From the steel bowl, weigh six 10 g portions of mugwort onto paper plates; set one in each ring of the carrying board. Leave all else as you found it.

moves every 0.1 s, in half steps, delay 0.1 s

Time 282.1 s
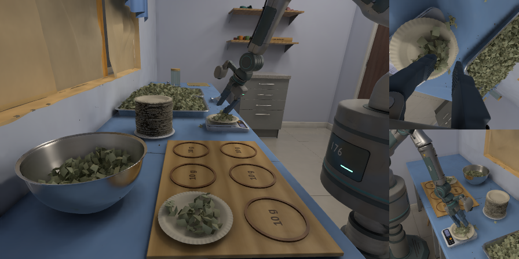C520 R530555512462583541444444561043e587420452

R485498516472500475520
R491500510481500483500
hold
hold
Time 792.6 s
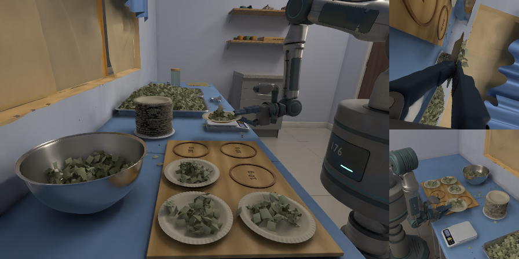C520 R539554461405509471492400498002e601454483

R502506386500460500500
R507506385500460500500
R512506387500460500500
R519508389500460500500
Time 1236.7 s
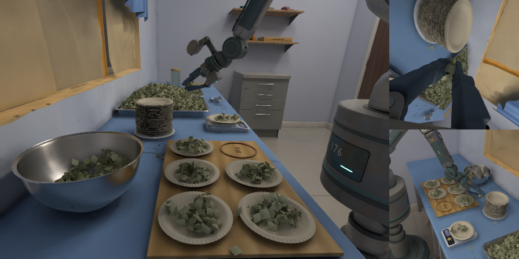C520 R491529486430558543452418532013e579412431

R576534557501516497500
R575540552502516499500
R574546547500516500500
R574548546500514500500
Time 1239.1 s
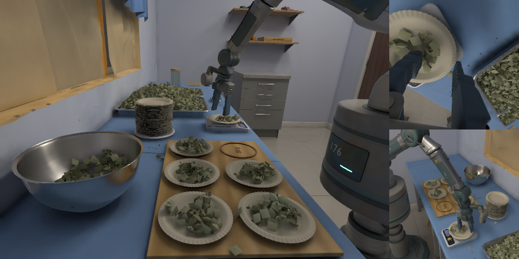C520 R526563519483597518436475572065e582431458

R503496497
hold
hold
hold
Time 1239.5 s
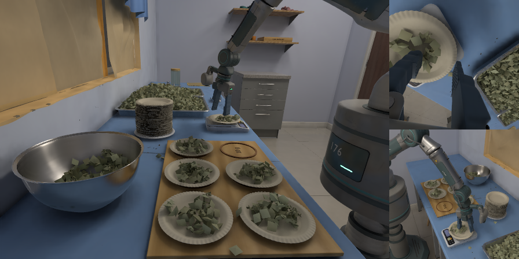C520 R526563518483597518436475572065e582431458

hold
hold
R500498497
hold
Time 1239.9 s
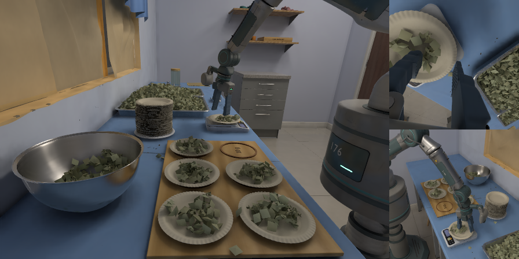C520 R526563518483597518436475572065e582431458

hold
R503496497
hold
R503496497500500500475
R509484490
R518464473500498500468
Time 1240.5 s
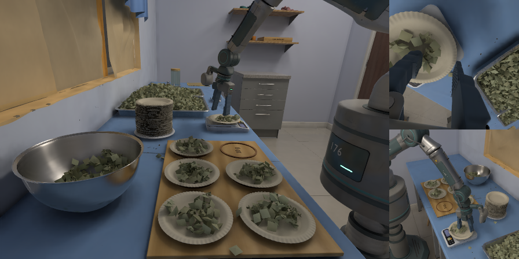C520 R526563518483597518436475572064e582431458

R522458442500494500500
R517472408500490500497
R515492386500486500500
R515502379499486499500
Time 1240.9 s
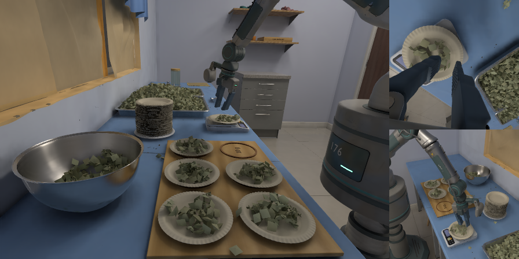C520 R529557508482597517433475570029e584423452

R520504378499486499500
R523502379499486499495
R528502380499484499500
R533502382499484498500
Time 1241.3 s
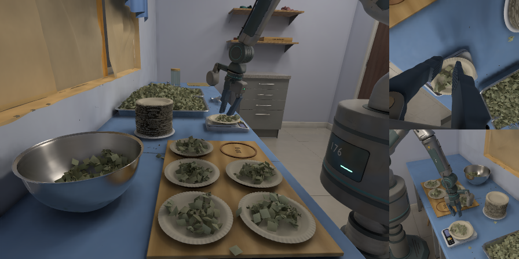C520 R532558484481597516426475563024e583415442

R528502410499488498500
R516500455
R504498489
R502498499497500500500
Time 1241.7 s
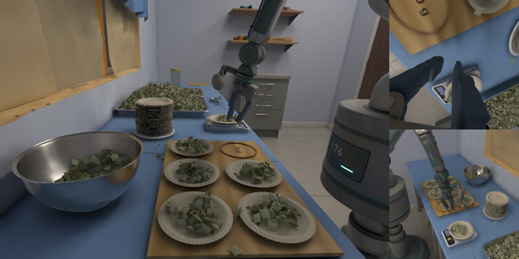C520 R537559466480597514421475557024e583410434

hold
hold
hold
R457490485501492502500
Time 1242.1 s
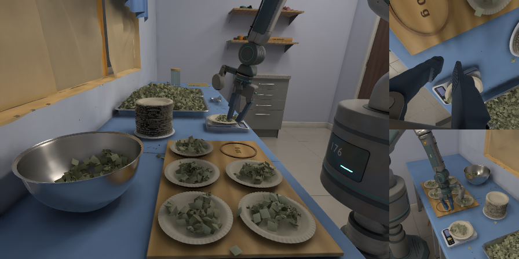C520 R537559466480597513421476557024e583410434

R413484469501484502500
R386480453502478503500
R390480448502478503500
R395478442502480503500
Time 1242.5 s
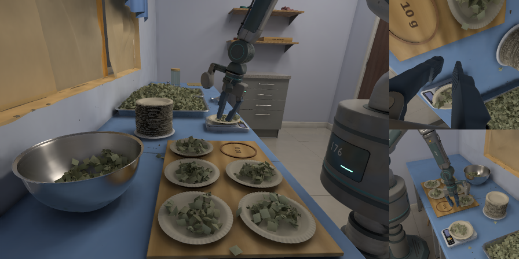C520 R523557462479597512417475550024e578412430

R397478438502480504500
R399480434500480504500
R402480431500480504500
R405480425501480506500
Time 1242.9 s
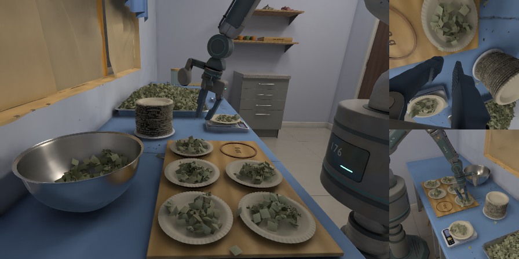C520 R502553450476596510411473537024e571415422

R409480419502480506500
R414482416501480504500
R415482415499482504500
R418480412499482504500
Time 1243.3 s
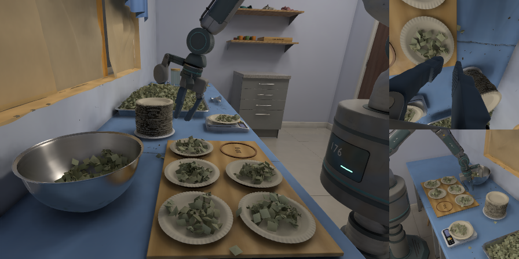C520 R484550434472596508407471524024e565418413

R424482407499482504500
R427482403501482504500
R430484401501482504500
R433482398501482506500
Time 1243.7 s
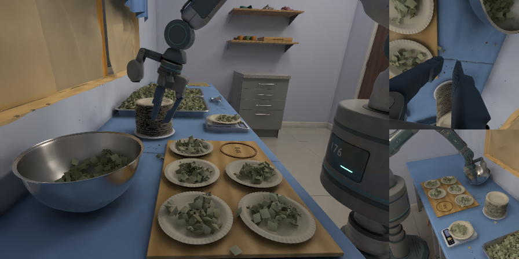C520 R468547416470595504406470513024e559423405

R438482396498482504500
R441482394498484504500
R445484393498484504500
R450484391500484504500
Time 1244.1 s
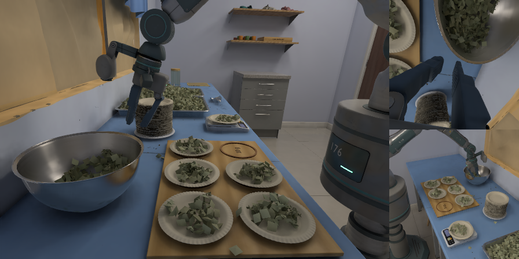C520 R455544395468595501405468502024e554429395

R452484390500482504500
R456482388500482504500
R463484395498484504500
R479490430
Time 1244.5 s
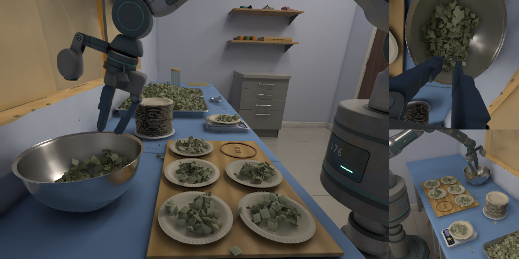C520 R445541373466594497406466490024e551436385

R493494473
hold
R501496504500500502500
hold
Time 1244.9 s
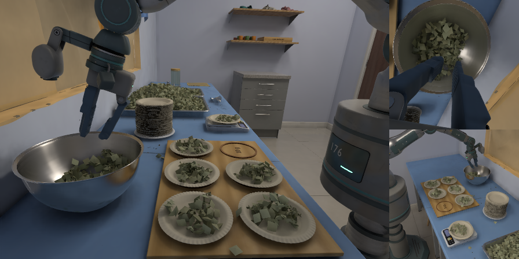C520 R442540364466594495407465487024e549439381

hold
hold
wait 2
R503496504
hold
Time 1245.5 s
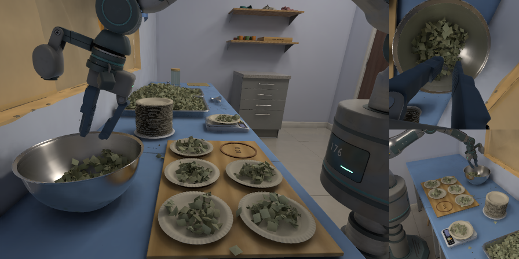C520 R442540364465594496407465487024e549439381

hold
hold
R497504510500514502508
R493512519499528506516
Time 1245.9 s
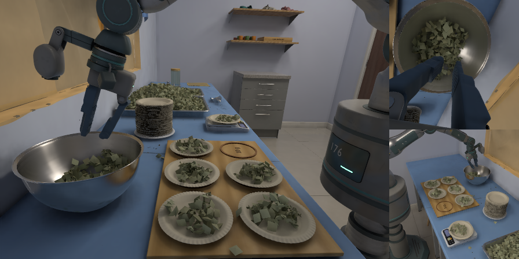C520 R442540365465594496407465487024e550438381

R491516525499536508500
R491514526500538508522
R490514526500538506500
R490516527503536506508
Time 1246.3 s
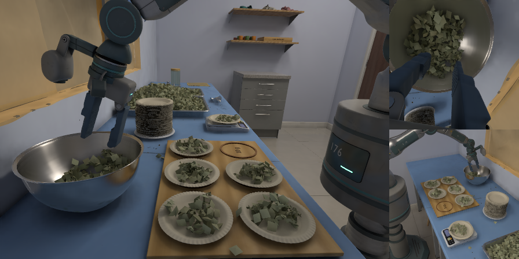C520 R439544370461592504409460511049e549440380

R490516526503536506500
R491514526504538507508
R493514527502538508500
R493514528503538508510
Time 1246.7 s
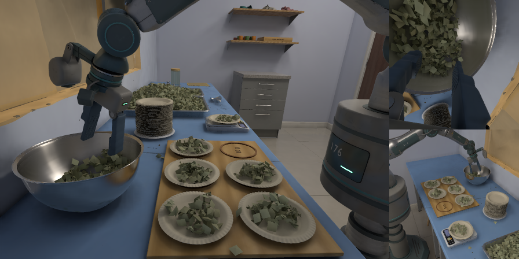C520 R437547375460590515416457533065e547444379

R492514527503536507500
R493518526505536504513
R493520527505538504500
R494526526505538507500
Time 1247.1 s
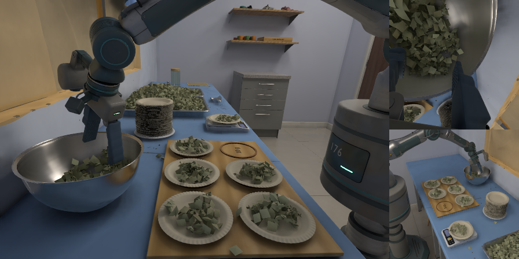C520 R435551380462588527429453552088e545450378

R496542524505534506500
R498556521504528504500
R499566513504518501500
R500566506
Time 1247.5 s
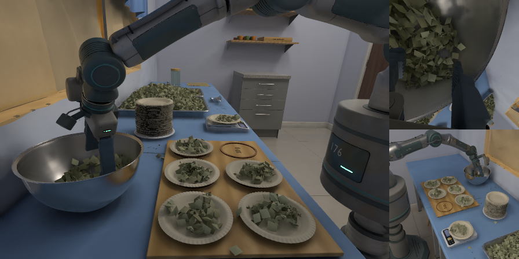C520 R433561384466586537443450565088e541463376

R502558501
R503546503499500502490
R507532498494500498500
R511520493489500491480
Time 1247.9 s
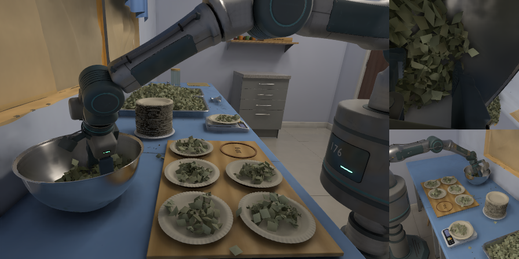C520 R433571384467586538445450566088e539474376

R513520490486498488500
R513518490486498488479
R518520484485498487500
R521520481483500486476
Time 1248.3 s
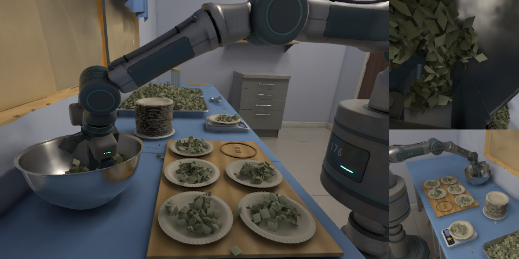C520 R435575382474592530441460570048e539478377

R522518480483500489500
R523518482488500492484
R520514486498500499500
R519512487506500505494
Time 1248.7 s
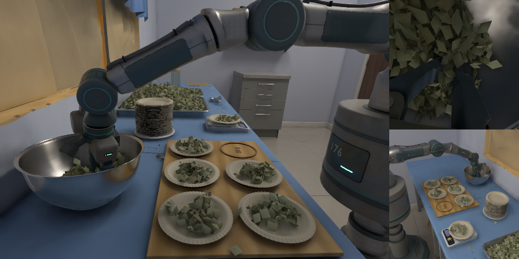C520 R438578378480595522438470573018e538481378

R516510490515500513500
R514506493518500516500
R510504495514500512500
hold
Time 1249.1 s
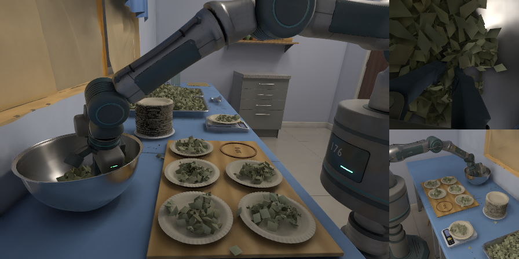C520 R440580376472591531441458569012e540475374

hold
R504498501
R504490501500498500500
R504478501500496500500
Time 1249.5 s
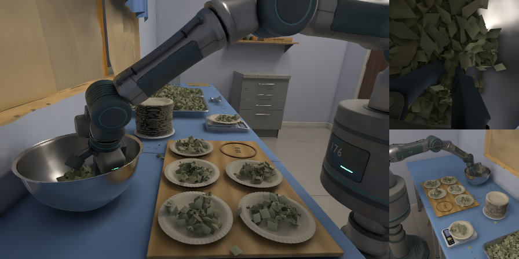C520 R440580376471590532442457569012e540474373

R503462500500494500500
R503450500500492500500
R503438500500490500500
R501428501500488500500
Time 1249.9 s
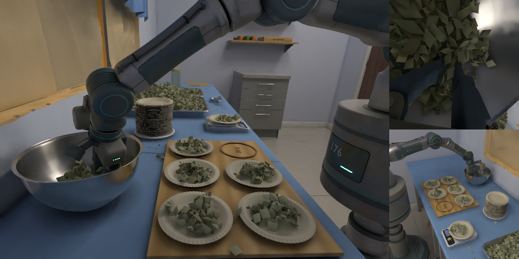C520 R441573376470590531438457566013e541468373

R501422501500486500500
R501426499499484501500
R496444493494476503500
R492464488491468505500
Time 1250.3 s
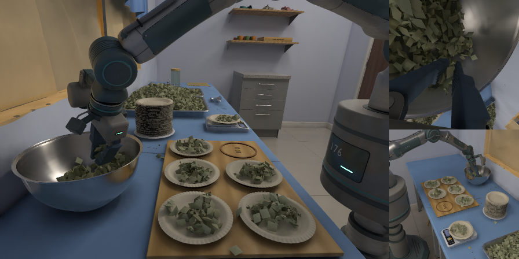C520 R441559375466590527432457559013e544455375

R489474486489464509500
R488474484491464511500
R488474484492464514500
R489474483495466516500
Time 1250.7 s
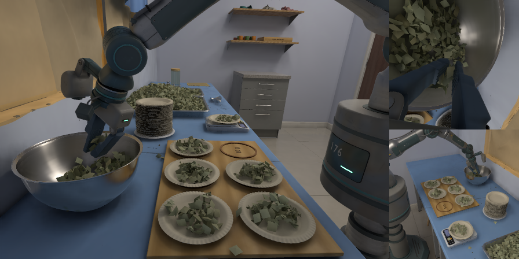C520 R438554372456589512422455544013e546447378

R489474485496468520500
R490472485497468520500
R489474487501470523500
R488472487504472524500
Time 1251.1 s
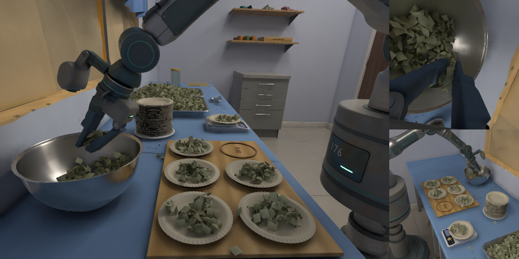C520 R435549369443582499420445526013e548441381

R489474486507476523500
R488474490507478521500
R495484490506484516500
R500492494502492508500
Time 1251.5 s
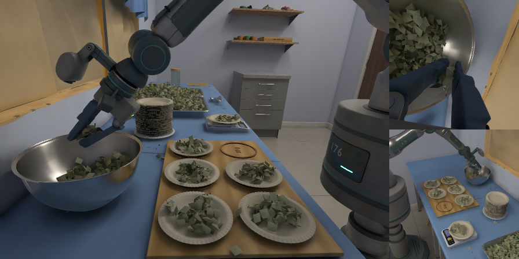C520 R432544366432573492427433511013e550437382

R504496496
hold
hold
hold
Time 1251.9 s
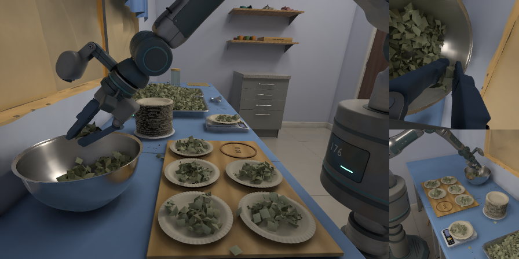C520 R432544366431572491427432509013e550437382

hold
hold
hold
hold
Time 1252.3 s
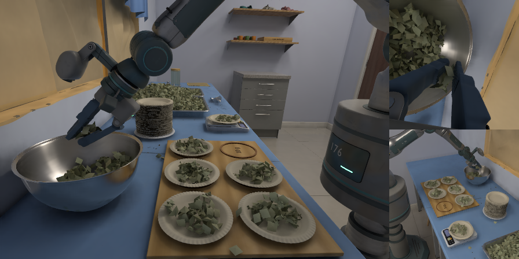C520 R432544366431572491427432509013e550437382

R502494494502494506500
R498490492506488512500
R494486492508486518500
R494484490511486522500
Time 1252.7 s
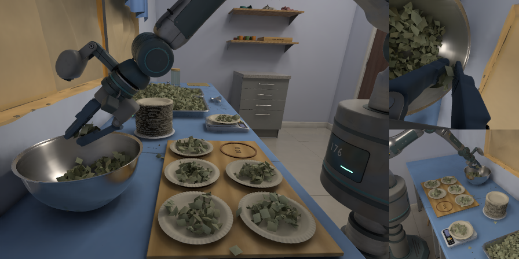C520 R431543365428569489430428503013e550437382

R493482488517488525500
R495486492514490519500
hold
hold
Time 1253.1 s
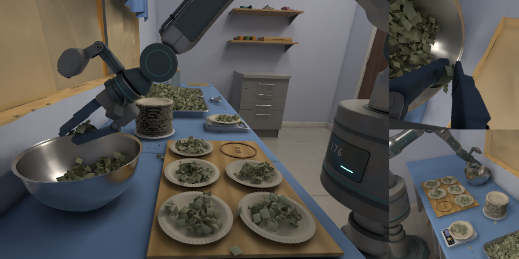C520 R430540363420559489441419492013e550437381

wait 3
R502496500
R502496498
hold
hold
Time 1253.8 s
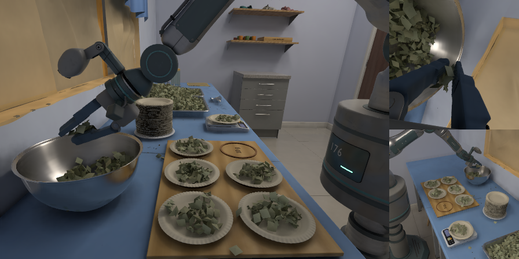C520 R430540363420559489441419492013e550437381

hold
R519518466
R531536450
R520534515
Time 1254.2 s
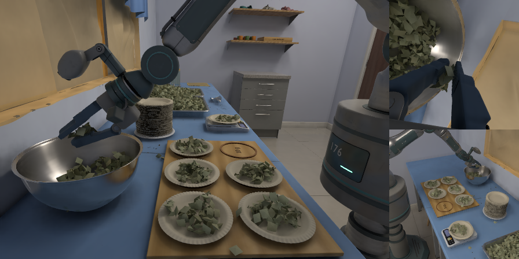C520 R432543359420559488441419492013e550437380

R497512594
R498498544
R510496437
R507496459
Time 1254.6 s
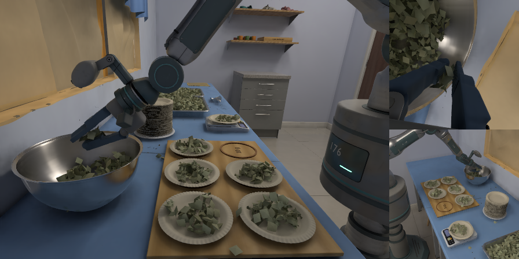C520 R433546365420559488441419492013e549438384

R491494567
R482476576
R483458490
R491462440
